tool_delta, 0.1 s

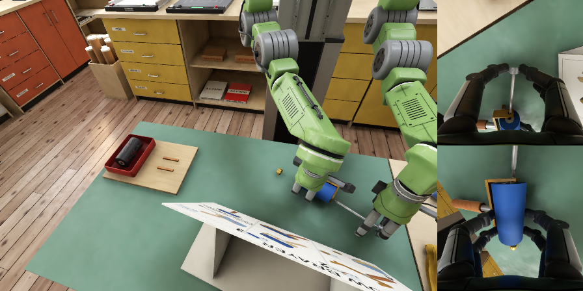R 222 559 352, 20 93 30, -60 36 -71, 43, tips 18 -29 146, 18 29 146, -18 29 146, -18 -29 146. L 354 571 236, 0 100 0, -70 0 -72, 15, tips 18 21 146, 18 -9 146, -18 -64 146, -18 53 146. Base. Camera 603, -6 73 68, 100 8 0

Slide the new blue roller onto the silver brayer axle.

R500503507509502499485t500530488i500459482m500459481r500541481 L500500500500500500485t500477491i500533480m500500500r500500500 B500500500
